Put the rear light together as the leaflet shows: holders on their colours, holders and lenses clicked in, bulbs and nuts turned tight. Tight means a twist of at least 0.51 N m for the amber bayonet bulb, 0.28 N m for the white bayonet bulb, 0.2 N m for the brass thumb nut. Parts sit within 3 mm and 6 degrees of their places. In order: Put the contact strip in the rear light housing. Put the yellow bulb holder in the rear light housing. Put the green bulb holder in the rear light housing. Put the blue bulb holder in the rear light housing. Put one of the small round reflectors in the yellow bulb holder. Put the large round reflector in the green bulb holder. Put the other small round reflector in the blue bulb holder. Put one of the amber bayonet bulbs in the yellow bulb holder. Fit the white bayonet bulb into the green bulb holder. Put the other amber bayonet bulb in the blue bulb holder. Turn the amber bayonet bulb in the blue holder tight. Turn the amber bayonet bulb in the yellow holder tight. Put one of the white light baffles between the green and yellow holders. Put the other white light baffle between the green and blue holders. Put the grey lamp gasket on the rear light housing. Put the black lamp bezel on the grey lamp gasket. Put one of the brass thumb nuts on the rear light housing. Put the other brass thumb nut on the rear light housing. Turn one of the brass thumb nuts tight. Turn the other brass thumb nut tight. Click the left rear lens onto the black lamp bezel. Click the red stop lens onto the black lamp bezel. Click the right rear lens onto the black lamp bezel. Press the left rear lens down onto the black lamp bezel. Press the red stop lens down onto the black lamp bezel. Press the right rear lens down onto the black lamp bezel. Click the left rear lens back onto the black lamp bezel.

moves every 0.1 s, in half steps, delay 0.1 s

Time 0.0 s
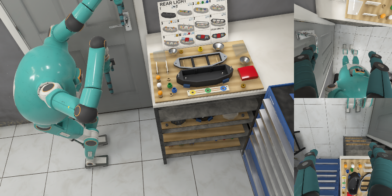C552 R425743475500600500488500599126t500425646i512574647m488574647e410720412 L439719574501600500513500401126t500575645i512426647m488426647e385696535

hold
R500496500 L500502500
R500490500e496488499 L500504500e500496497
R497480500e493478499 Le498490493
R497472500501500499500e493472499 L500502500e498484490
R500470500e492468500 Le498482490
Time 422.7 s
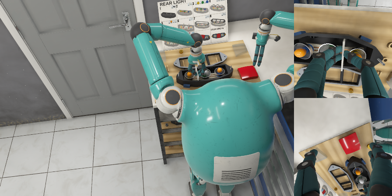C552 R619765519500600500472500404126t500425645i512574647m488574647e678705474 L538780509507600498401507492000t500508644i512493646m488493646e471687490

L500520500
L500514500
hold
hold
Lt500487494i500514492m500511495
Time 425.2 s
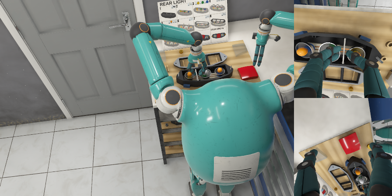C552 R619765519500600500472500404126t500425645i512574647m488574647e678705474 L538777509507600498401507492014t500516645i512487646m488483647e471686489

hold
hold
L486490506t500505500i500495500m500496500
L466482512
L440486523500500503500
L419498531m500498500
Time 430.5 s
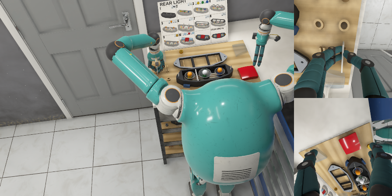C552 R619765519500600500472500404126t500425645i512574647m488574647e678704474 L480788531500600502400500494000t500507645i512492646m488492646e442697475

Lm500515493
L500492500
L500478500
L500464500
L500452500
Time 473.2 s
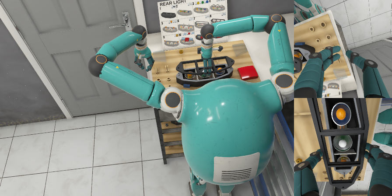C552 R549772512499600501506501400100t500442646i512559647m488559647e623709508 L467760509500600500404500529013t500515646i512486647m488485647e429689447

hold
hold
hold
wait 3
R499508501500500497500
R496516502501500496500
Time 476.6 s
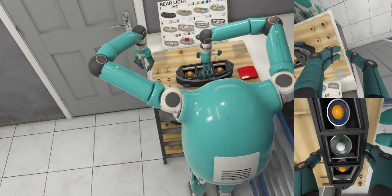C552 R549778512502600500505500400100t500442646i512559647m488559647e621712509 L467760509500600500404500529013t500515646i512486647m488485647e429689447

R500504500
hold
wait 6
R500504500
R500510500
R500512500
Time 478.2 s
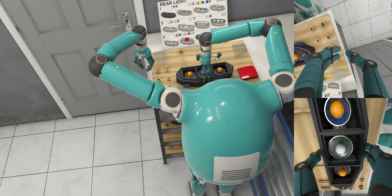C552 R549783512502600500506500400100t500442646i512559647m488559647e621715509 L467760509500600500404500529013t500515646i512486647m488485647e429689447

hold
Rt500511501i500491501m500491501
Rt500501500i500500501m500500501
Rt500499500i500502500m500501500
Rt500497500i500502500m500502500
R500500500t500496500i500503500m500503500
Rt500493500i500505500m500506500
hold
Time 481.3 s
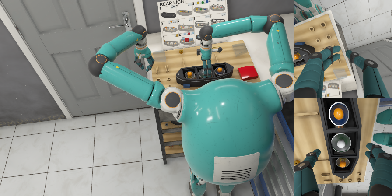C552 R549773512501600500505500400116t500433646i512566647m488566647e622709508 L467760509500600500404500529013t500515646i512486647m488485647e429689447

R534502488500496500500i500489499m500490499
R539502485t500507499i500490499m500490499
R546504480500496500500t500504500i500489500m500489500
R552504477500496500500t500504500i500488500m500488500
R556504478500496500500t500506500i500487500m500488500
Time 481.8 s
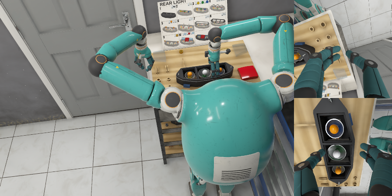C552 R560774507501600500509500400086t500446646i512549647m488550647e632709506 L467760509500600500404500529013t500515646i512486647m488485647e429689447

R556504478500496500500t500508500i500488500m500488500e556494481
R556504478500496500500t500509500i500488500m500488500e559492478
R557504477500496500500t500508500i500488500m500488500e559496475
R559504475497494500500t500508500i500489500m500488500e559500473
R557502477t500510500i500495500m500495500
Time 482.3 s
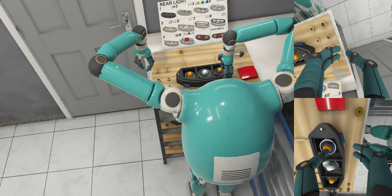C552 R575775501500600501512501401057t500457646i512531647m488532647e647708501 L467760509500600500404500529013t500515646i512486647m488485647e429689447

R559506478500496500500t500512500i500496500m500495500
R556506478500494500500t500512500
R556506478t500503499i500495499m500495499
R552510480500496500500t500512496i500488497m500488497
R542520484t500504499i500498499m500498499
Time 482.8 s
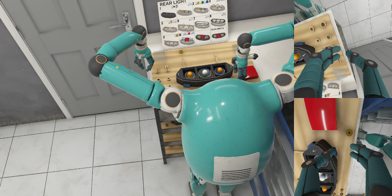C552 R591777495500600500517500401037t500470645i512524646m488524646e663709491 L467760509500600500404500529013t500515646i512486647m488485647e429689447

R532530486500498500500t500511498i500495499m500495499
R522534491t500497502i500506502m500506502
R515532495500498500500
R508532497t500495502
R504528498
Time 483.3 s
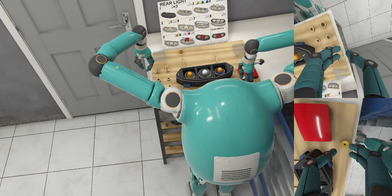C552 R598785492499600500519501402032t500474645i512524646m488524647e671712485 L467760509500600500404500529013t500515646i512486647m488485647e429689447

R501518499
R500506500i500501500
hold
hold
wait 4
R500516497499500499500
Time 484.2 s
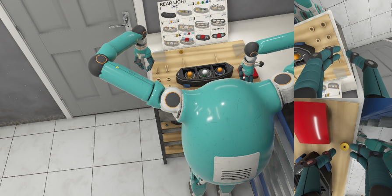C552 R598788492499600501519501402035t500473646i512525647m488525647e671715486 L467760509500600500404500529013t500515646i512486647m488485647e429689447

R501530496497500497500e495510509
R501530499
R500522500
R500514500
R500506500
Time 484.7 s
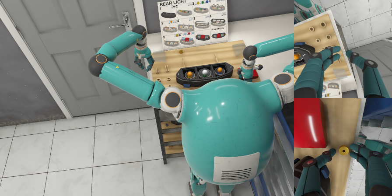C552 R599794491501600499519499402035t500473646i512525647m488525647e670717487 L467760509500600500404500529013t500515646i512486647m488485647e429689447

hold
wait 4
Rt500509500i500491500m500491500
Rt500506499i500495499m500495499
Rt500520493i500485495m500484495
Rt500530484i500476490m500474489
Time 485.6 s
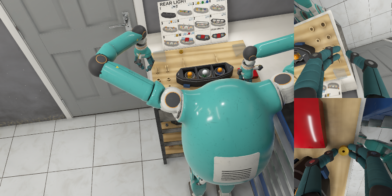C552 R599794491501600499519499402024t500480645i512520646m488521647e670718487 L467760509500600500404500529013t500515646i512486647m488485647e429689447

R500500500t500530483i500475489m500475489
Rt500526485m500479491
Rt500526486i500475489
Rm500481492
hold
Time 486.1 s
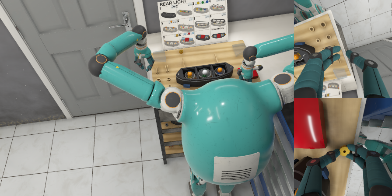C552 R599794491501600499519499402013t500486642i512518645m488513644e670718487 L467760509500600500404500529013t500515646i512486647m488485647e429689447

R500490500
R500472500
R500454500
R500442500
R495438509500494500500
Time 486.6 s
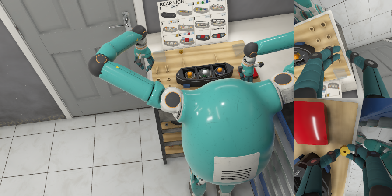C552 R599787491501600499519499402012t500486642i512518645m488513645e671715486 L467760509500600500404500529013t500515646i512486647m488485647e429689447

R487438526500480500500
R475450548500464500500
R463468566500450500500t500524487i500473488
R456480576500442500500e455500540
R457484578501440501500e455502537
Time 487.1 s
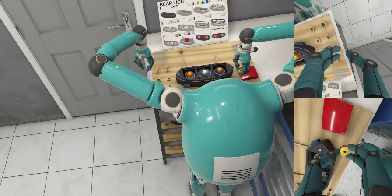C552 R592774503500600499548499412012t500487642i512518645m488512644e666709489 L467760509500600500404500529013t500515646i512486647m488485647e429689447

R465494563501450501500e461508530
R475510542501466501500e474512522
R487514523501480501500
hold
hold
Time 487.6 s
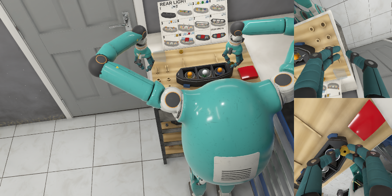C552 R585775516500600499575500434011t500486642i512518646m488512644e657711497 L467760509500600500404500529013t500515646i512486647m488485647e429689447

hold
hold
Ri500473487m500484493
hold
R500500500
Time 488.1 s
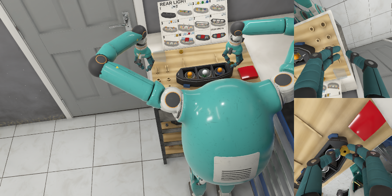C552 R585775516499600500575500434011t500487642i512518646m488511644e657711497 L467760509500600500404500529013t500515646i512486647m488485647e429689447

hold
R499502501501500499500
R499508501501500496500t500523488m500485493
R497510500500500494500
R497508500
R499506501
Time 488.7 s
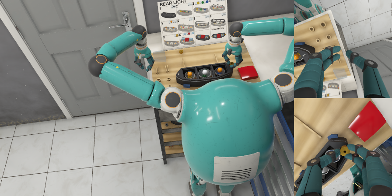C552 R585776516502600500575499434011t500486642i512518646m488511644e655712498 L467760509500600500404500529013t500515646i512486647m488485647e429689447

R500508500
hold
R500504500
hold
hold
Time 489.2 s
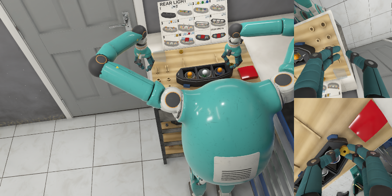C552 R585777516502600500575498434011t500486643i512518645m488511644e655712498 L467760509500600500404500529013t500515646i512486647m488485647e429689447

R500500500
hold
hold
R500504500
R500506500500500503500
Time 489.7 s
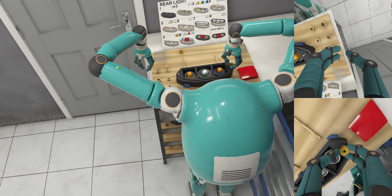C552 R585777516502600500575498434012t500486643i512518645m488512644e655712498 L467760509500600500404500529013t500515646i512486647m488485647e429689447

R500506500500500506500
R500504500t500520490i500475488m500487494
R500502500t500523489i500475488m500486494
Rt500524487i500474487m500485493
Ri500474488
Ri500475488
L503502503t500504500i500496500m500497500
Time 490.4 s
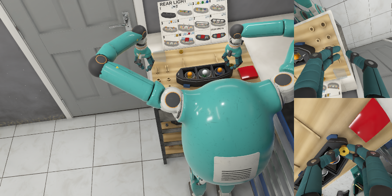C552 R585779515500600500575500433012t500485644i512517645m488512644e656713497 L467760509500600500404500529013t500515646i512486647m488485647e429689447

L513506515t500511500i500489500m500489500
L527512533
L543520551500498500500i500492500
L555526565500496500500
L560528570501496499500
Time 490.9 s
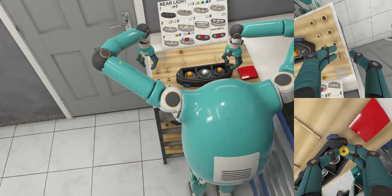C552 R585779515500600500575500433012t500485644i512517645m488512644e656713497 L472762516500600500404500529033t500525646i512476647m488476647e433687455

L562528572501496499500
L562528572501496501500e566500576
L562528572501496501500e570504571
L562528572501496499500
L560532570501496499500
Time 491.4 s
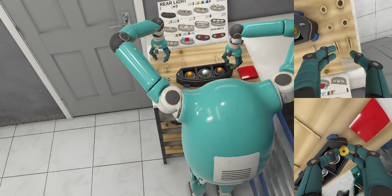C552 R585779515500600500575500434012t500485644i512517645m488512644e656713497 L489770536499600500403499525035t500526646i512475647m488475647e451686477

L560530573
L562528574501498501500
L563528573500496500500
L562528572501496499500
L562528572503496500500
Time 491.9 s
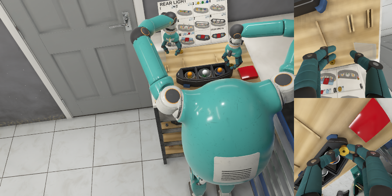C552 R585779515500600500575500434012t500485644i512517645m488512644e656713497 L506778556500600499402500522035t500526646i512474647m488475647e472697494

L557528567503496500500
L543530548
Rt500525487m500486494 L522532529
L509520514
L502506504
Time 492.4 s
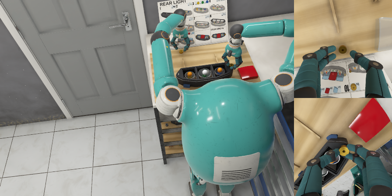C552 R585779515500600500575500434012t500485644i512517645m488512644e656713497 L519786570500600500402500519035t500526646i512474647m488475647e492713503

hold
hold
hold
hold
L496514502
L493528502499500499500
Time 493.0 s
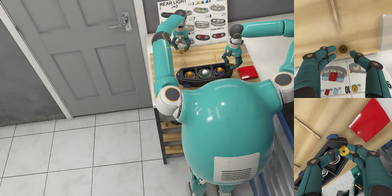C552 R585779515500600500575500434012t500485644i512517645m488512644e656713497 L519786571500600500402500519035t500526646i512474647m488475647e492714503

L496530502
L499524501
hold
L500506500
hold
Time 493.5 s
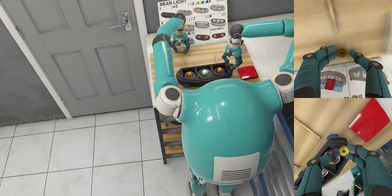C552 R585779515500600500575500434012t500485644i512517645m488512644e656713497 L518792571501600500402501519035t500526646i512474647m488475647e492718503

hold
hold
Lm500500499
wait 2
Lt500491500i500508500m500508500
Lt500496499i500502499m500502500
Rm500487495 Lt500485495i500511497m500510498
Lt500473488i500520493m500519493
Lt500468483i500526490m500525490
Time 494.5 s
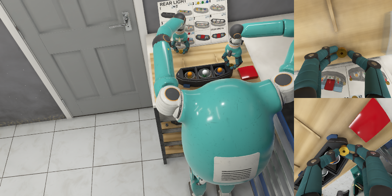C552 R585779515500600500575500434012t500485644i512517645m488512644e656713497 L518793571500600500402500519019t500517643i512481645m488481645e492718503

Lt500474486i500524490
Lt500476487m500519492
Lt500482491i500520492m500514495
Lt500483493i500519493m500512496
hold
